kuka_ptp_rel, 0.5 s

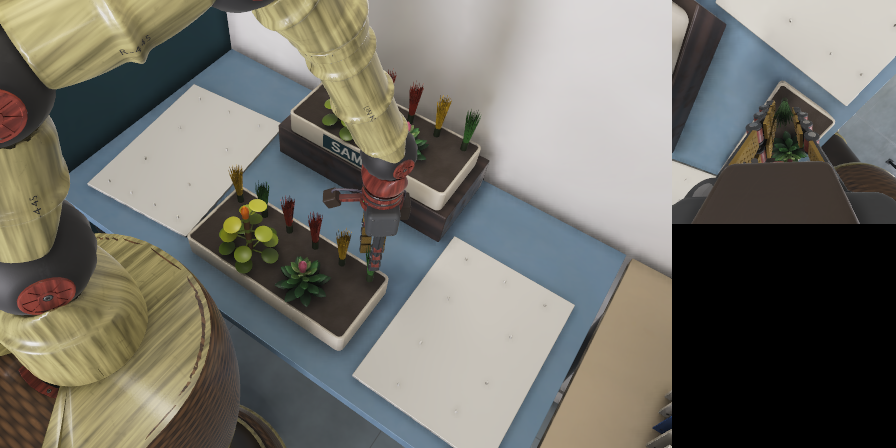R joints 23 11 57 89 0 23 29, 465 -181 152, 1 0 -100, -79 -61 0, 26. Torso joints 377. Base. Camera -54 -436 1053, 48 32 -82, 58 -81 3

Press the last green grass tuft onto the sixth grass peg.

PTP_REL {A1 -0.06, A2 1.40, A3 0.51, A4 -0.85, A5 -0.03, A6 -1.01, A7 0.07}
GRIP(0.0)
